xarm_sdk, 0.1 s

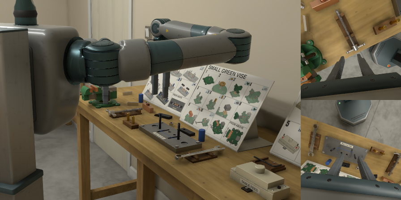R 525 -258 187, 0 0 -100, 50 87 0, 52. L 693 73 82, -1 0 -100, -86 -51 0, 48. Base. Camera -822 -702 535, 91 33 -26, 34 -94 2
right.set_servo_cartesian([524.6, -258.0, 187.5, -179.9, -0.1, 149.9])
right.set_gripper_position(343)
left.set_servo_cartesian([692.9, 73.2, 82.0, 179.7, 0.5, -59.1])
left.set_gripper_position(321)
base.move(0.0, 0.0, 0.0)

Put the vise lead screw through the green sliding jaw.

right.set_servo_cartesian([524.6, -258.3, 187.3, -179.9, -0.1, 149.9])
left.set_servo_cartesian([707.6, 22.6, 69.9, 180.1, 0.3, -42.6])
base.move(0.1, -0.2, 0.0)
